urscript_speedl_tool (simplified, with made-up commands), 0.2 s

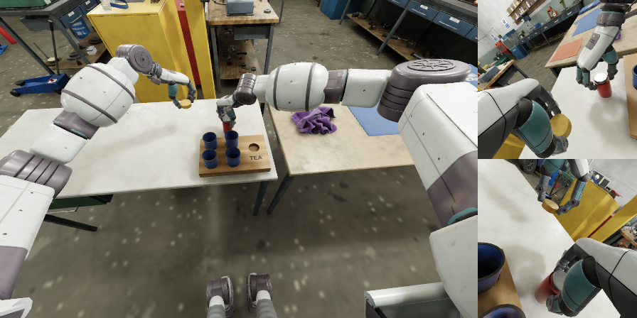R -58 568 606, 1 100 1, -66 0 75, 46, tips 22 24 153, 30 89 154, 6 90 154. L -256 483 646, 0 100 0, -68 0 -74, 43, tips 21 -24 153, 30 -89 154, 6 -85 155. Base. Camera 1445, 0 84 55, 100 0 0

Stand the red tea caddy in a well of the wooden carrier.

right: speedl(in_tool([0.000, 0.000, 0.000, 0.00, 0.00, 0.00]), a=5)
right: rq_move(157)
right: set_thumb([0.000, -0.021, 0.000])
right: set_index([0.000, 0.017, 0.001])
right: set_middle([0.000, -0.013, 0.005])
left: speedl(in_tool([0.000, 0.000, 0.000, 0.00, 0.00, 0.00]), a=5)
left: rq_move(196)
left: set_thumb([0.000, 0.000, 0.000])
left: set_index([0.000, 0.000, 0.000])
left: set_middle([0.000, 0.000, 0.000])
set_base([0.000, 0.000, 0.00])
